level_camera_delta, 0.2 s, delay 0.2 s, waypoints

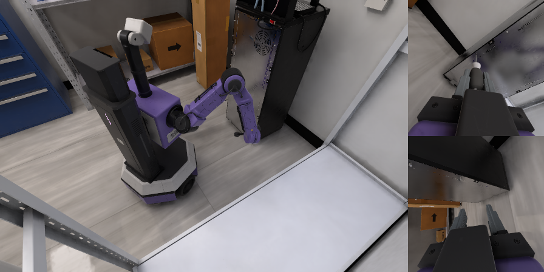R 280 893 844, 23 50 83, 39 74 -55, 47. L 8 1071 1228, 86 0 51, 37 -69 -62, 29. Base. Camera 1312, -2 76 65, 100 3 0

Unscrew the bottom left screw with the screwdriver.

R500500500499500500500 L478500487549500528490 B500500500
